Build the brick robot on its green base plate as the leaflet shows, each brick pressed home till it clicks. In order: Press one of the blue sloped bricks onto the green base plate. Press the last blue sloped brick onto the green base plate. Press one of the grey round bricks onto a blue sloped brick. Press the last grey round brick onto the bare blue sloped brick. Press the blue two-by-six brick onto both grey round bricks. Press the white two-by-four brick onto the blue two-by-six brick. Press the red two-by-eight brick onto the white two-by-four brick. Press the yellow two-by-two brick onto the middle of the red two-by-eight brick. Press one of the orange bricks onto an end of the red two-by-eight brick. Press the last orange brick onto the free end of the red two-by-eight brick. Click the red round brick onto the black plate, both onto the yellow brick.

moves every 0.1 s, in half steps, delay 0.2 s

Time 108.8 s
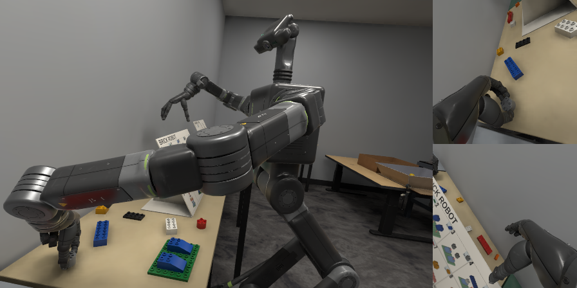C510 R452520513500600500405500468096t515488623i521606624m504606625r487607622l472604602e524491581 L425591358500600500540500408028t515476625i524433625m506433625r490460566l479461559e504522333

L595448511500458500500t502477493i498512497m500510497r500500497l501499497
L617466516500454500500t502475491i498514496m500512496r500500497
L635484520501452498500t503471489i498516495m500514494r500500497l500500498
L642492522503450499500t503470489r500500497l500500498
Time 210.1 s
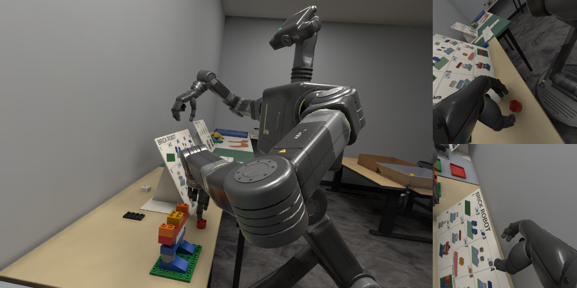C510 R465517498498600501418499442049t515514625i524579625m506578625r490540566l479539559e533498565 L497587414500600499489500401049t515485624i523421625m506422625r490460566l479461560e520532318

R498494516
hold
hold
hold
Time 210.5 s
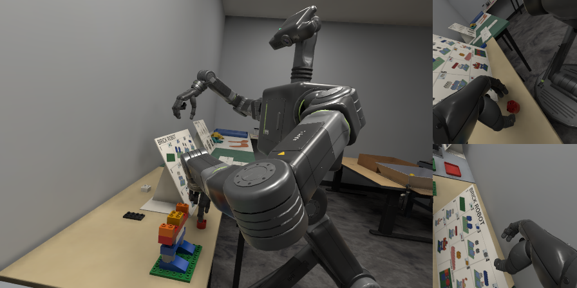C510 R464516505500600500416500445049t515514625i524579625m506578625r490540566l479539559e538497566 L497589414500600500488500401049t515485624i523421625m506422625r490460566l479461560e520533319

hold
hold
R500500496 L500500496
R498500493 L498500495
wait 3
L501508498t500496500i500503500m500503500
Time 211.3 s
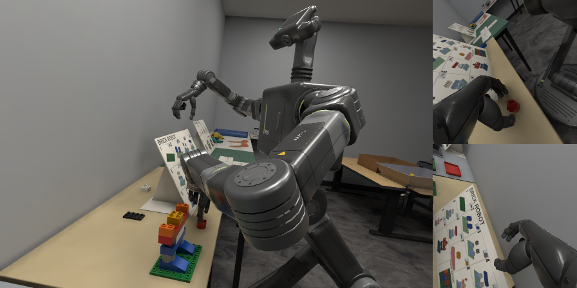C510 R464516504500600500416500445049t515514625i524579625m506578625r490540566l479539559e538497566 L497589413500600500488500401049t515485624i523421625m506422625r490460566l479461560e520533319

L503520499t500495500i500505500m500504500
L503528499t500495500m500504500
L501530498t500496500i500504500m500504500
L499520497t500497500i500504500m500504500
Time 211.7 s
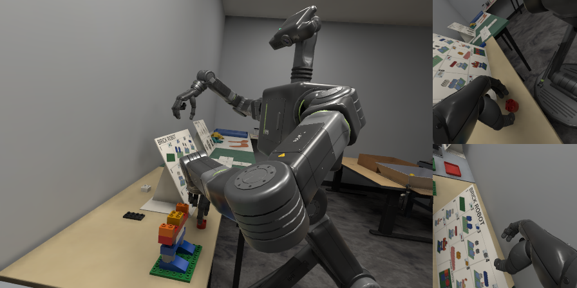C510 R464516504500600500416500445049t515514625i524579625m506578625r490540566l479539559e538497566 L497591413500600500488500401042t515482624i523425625m506425625r490460566l479461560e521534319

Lt500497500i500504500m500504500
L501500498t500497500i500504500m500504500
Lt500497500i500504500m500504500
Lt500496500i500504500m500504500
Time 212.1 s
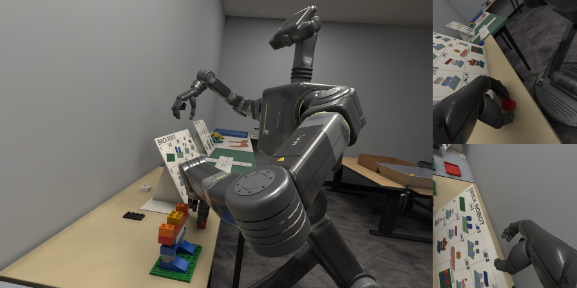C510 R464516504500600500416500445049t515514625i524579625m506578625r490540566l479539559e538497566 L497595413500600500488500401033t515478624i523430625m506430625r490460566l479461560e521536320

Lt500496500i500504500m500504500
Lt500501500i500499500m500504500
L499498497t500494498i500502499m500502499l500500499
L495488496t501481495i499508498m500507497r500499498l500500498
L488474493502496501500t502471491i498513496m500511495r500500497l501500497
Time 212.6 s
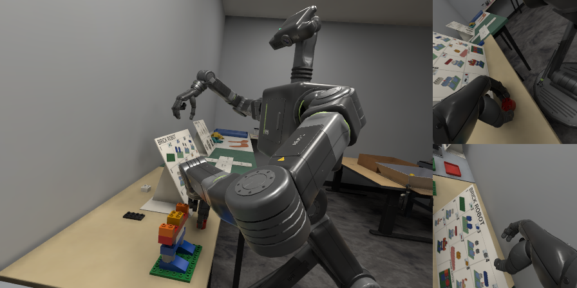C510 R464516504500600500416500445049t515514625i524579625m506578625r490540566l479539559e538497566 L497595413500600500488500401028t515476625i524433625m506434625r490460566l479461560e522536320

L463456485502490501500i498513496
L435444474500484500500t503473491i498515496m499514495r499500497l501500497
L400442471500476500500m499514494e477462498
L379452474500472500500t503472490r500500497l500500498e468466509
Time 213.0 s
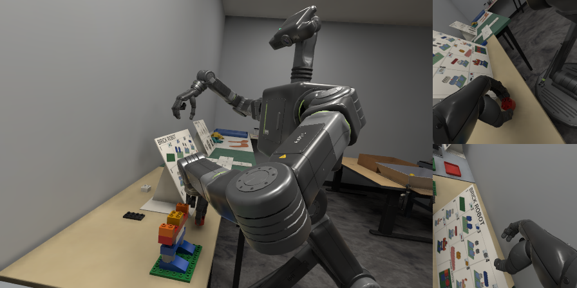C510 R464516504500600500416500445049t515514625i524579625m506578625r490540566l479539559e538497566 L494590412500600500491500400024t515473624i523434625m507434625r491460563l479461557e521534319

L367472493500470500500t503471489i498515495r500499497l500500498
L364494513500470500500m500514494l500500498
L369518532500470500500t503470489i498516495r500499497l500499498
L381532541499472502500l500499498
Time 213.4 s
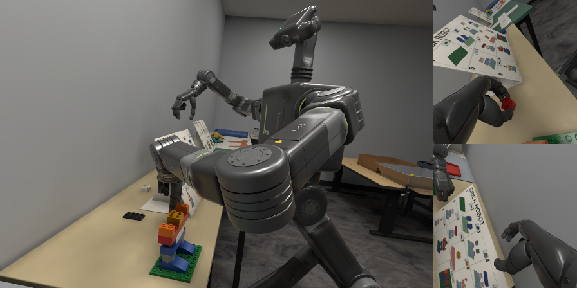C510 R464516504500600500416500445049t515514625i524579625m506578625r490540566l479539559e538497566 L471581408500600500509500400024t515473624i523434625m506435625r490460560l479461554e515528321

L404536542499478502500
L426534535499482502500r500499499l500499499
L453524522499488502500
L473514513e490500526
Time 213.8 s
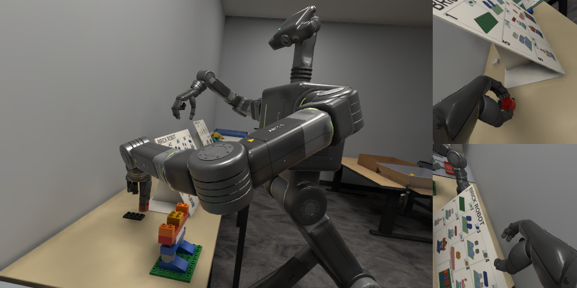C510 R464516505500600500416500445049t515514625i524579625m506578625r490540566l479539559e538497566 L447586415501600500528500404024t515473624i524434625m506435625r490459557l478460552e504531336

L490506505501498503500r499499499e494496510
hold
L503500499499498502500
hold
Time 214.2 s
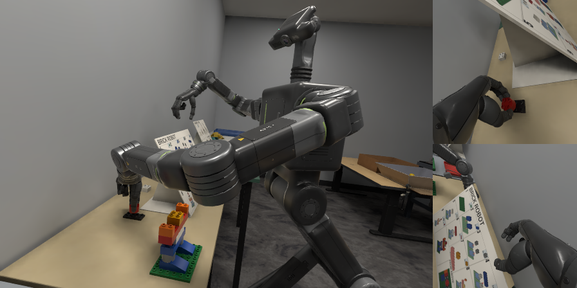C510 R464516504500600500416500445049t515514625i524579625m506578625r490540566l479539559e537497566 L439590419501600500533500406024t515473624i524434625m506435625r490458556l478459551e501531343

hold
hold
hold
hold
L503498499
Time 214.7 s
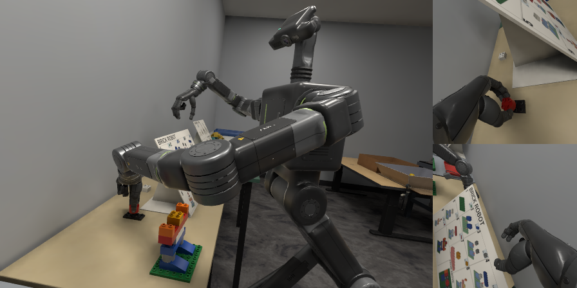C510 R464516504500600500416500445049t515514625i524579625m506578625r490540566l479539559e538497566 L440590419500600500534500406024t515473624i524434625m506435625r490457556l478459551e501531343

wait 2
L503502497500498500500
L503506497503496499500
L503508497503496499500
L503508499
L501506498t504469488l500499500
L500506500
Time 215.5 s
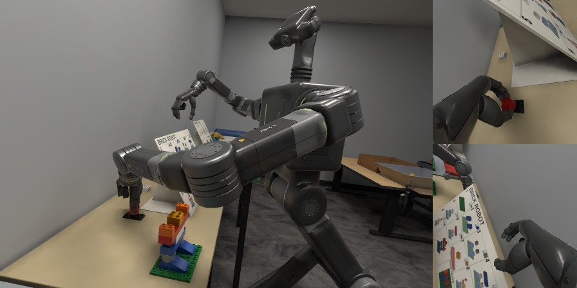C510 R464516504500600500416500445049t515514625i524579625m506578625r490540566l479539559e538497566 L440591419501600501535500407024t515473624i524434625m506435625r490457556l478459551e502532342

L500506500
L502506501
L503512499
L503518499
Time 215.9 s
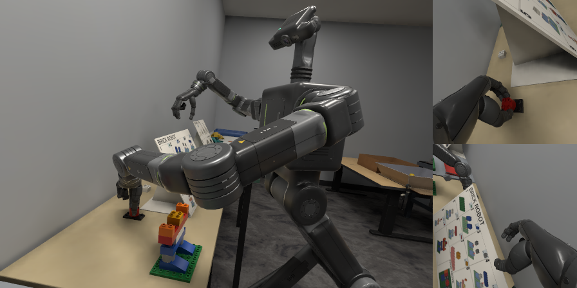C510 R464516504500600500416500445049t515514625i524579625m506578625r490540566l479539559e538497566 L440592419501600501536500407024t515473624i524434625m506435625r490457556l478458551e502533343

L503524499
L503526499498500499500
hold
L503524497
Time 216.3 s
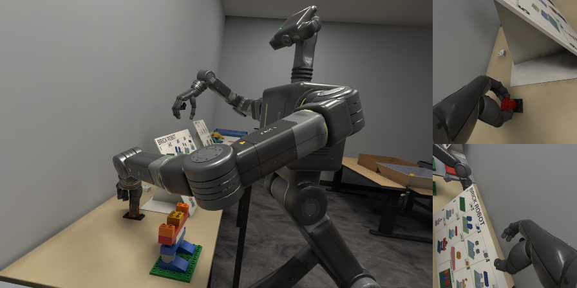C510 R464516504500600500416500445049t515514625i524579625m506578625r490540566l479539559e538497566 L440594419500600501536501407024t515474624i524435625m506435624r490457556l478458551e502533344

hold
hold
L503520497
L503512497
L504500495
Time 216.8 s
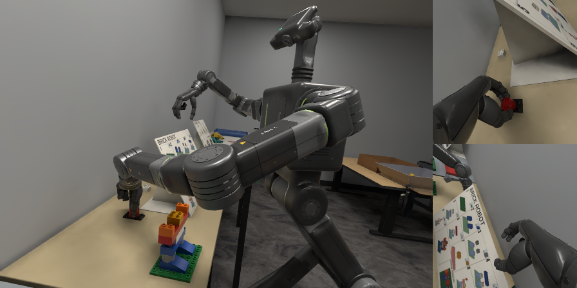C510 R464516504500600500416500445049t515514625i524579625m506578625r490540566l479539559e538497566 L440594419500600501536501407024t515474624i524435625m506436624r490457556l478458551e502533344

L507484492501496498500
L517462479500482500500
L531442460500466500500
L553430437500446500500e550484410
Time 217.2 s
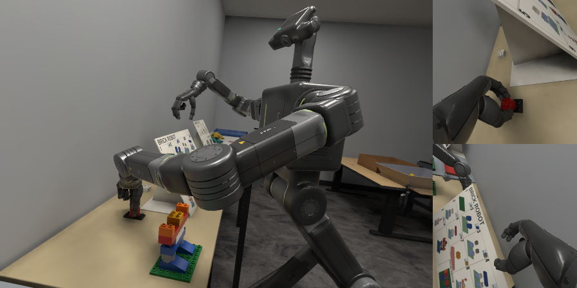C510 R464517505500600500416500445049t515514625i524579625m506578625r490540566l479539559e538497566 L440592418501600500538500407024t515473624i524435625m506435625r490457556l478458551e502533343

L568426419500430500500e569492402
L574420411500418500500
L575418409500414500500
L572420410501414498500
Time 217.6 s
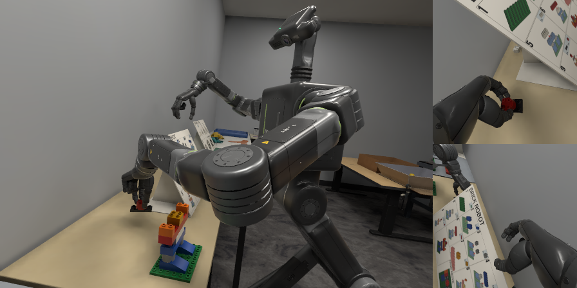C510 R464516504500600500416500445049t515514625i524579625m506578625r490540566l479539559e538497566 L451578405500600500571500430024t515473624i524435625m506435625r490457556l478458551e511530326

L571424408501412498500
L572438410499412497500
L574458415499416497500e529474471
L570480431499428497500e519478479
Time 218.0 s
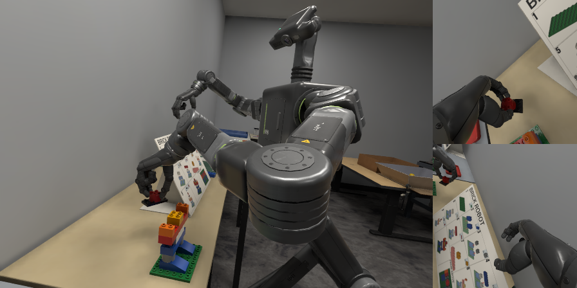C510 R464516504500600500416500445049t515514625i524579625m506578625r490540566l479539559e538497566 L466562387499600502599501483024t515473624i524435625m506435625r490457556l478458551e524525312

L560494446496446499500
L542504465497466497500
L525506480497480497500
L510504491
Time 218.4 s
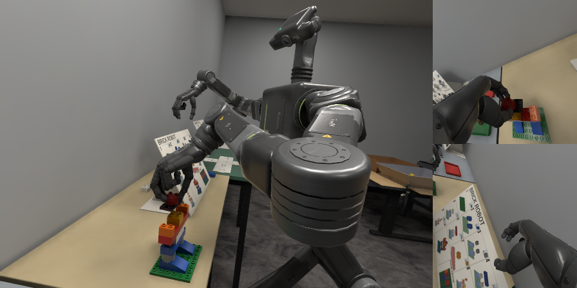C510 R464516504500600500416500445049t515514625i524579625m506578625r490540566l479539559e538497566 L479558374498600501596501528024t515473624i524435625m506435625r490457556l478458551e530522307

hold
hold
hold
R501498498
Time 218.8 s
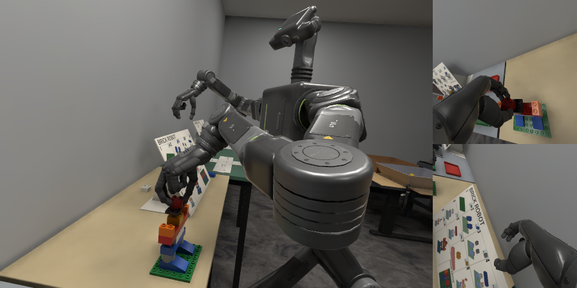C510 R464516504500600500416500445049t515514625i524579625m506578625r490540566l479539559e538497566 L481559373499600500594501533024t515473624i524435625m506435625r490457556l478458551e531523307

hold
L499500497
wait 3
L502504501
L504508501
L502508501
L500508500
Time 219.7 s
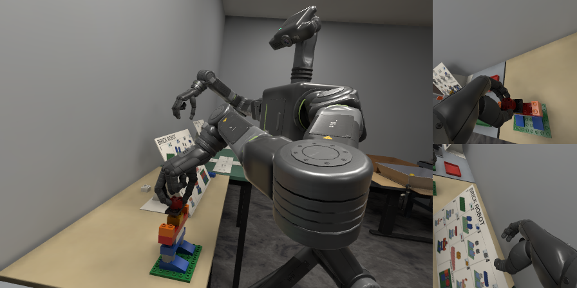C510 R464516504500600500416500445049t515514625i524579625m506578625r490540566l479539559e538497566 L481559373500600500594500533024t515473624i524435625m506435625r490457556l478458551e531523307

L500506500
L501506498t503469489m499515494
hold
L500504496
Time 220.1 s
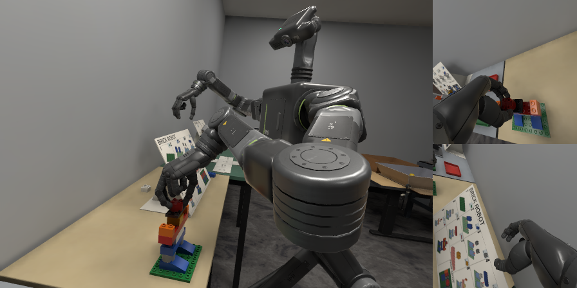C510 R464516504500600500416500445049t515514625i524579625m506578625r490540566l479539559e538497566 L482561373500600500594500533024t515473624i524435625m506435625r490457556l478458551e531524307

L499506497
L501508498
L501512498
L501518498
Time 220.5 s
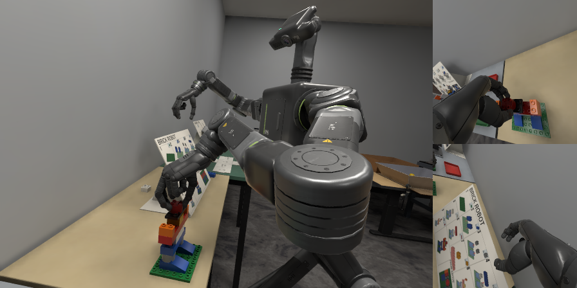C510 R464516504500600500416500445049t515514625i524579625m506578625r490540566l479539559e538497566 L482562373500600500594500533024t515473624i524435625m506435625r490457556l478458551e531524307

L501524496
L501526496
hold
hold
